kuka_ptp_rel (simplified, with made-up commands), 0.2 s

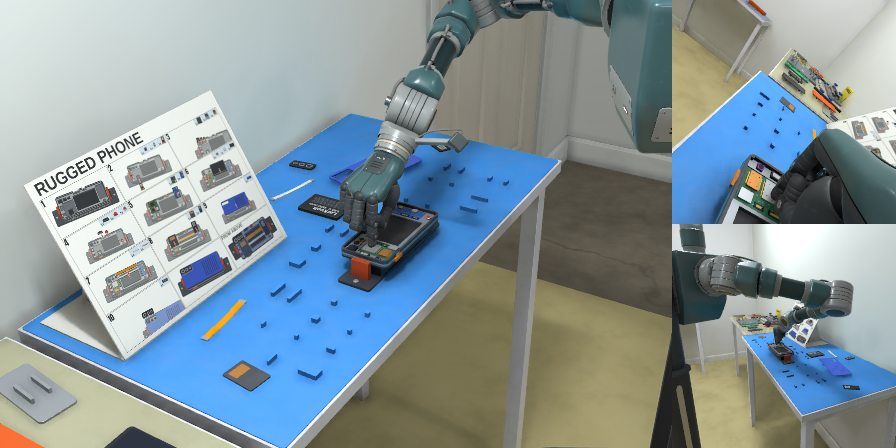R joints 72 53 -104 116 44 -22 28, 460 -19 53, 13 20 -97, 51 83 24, 0, tips 21 44 81, 18 45 124, 6 43 75, -10 40 66, -22 39 60. Torso joints 701. Base. Camera 423 1212 799, 7 -86 -50, -100 -6 -3

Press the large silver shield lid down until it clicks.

PTP_REL {A1 -0.70, A2 -0.24, A3 0.12, A4 -0.58, A5 -0.55, A6 0.33, A7 0.04}
SET_index({index_x 0.2, index_y -1.2, index_z -0.3})
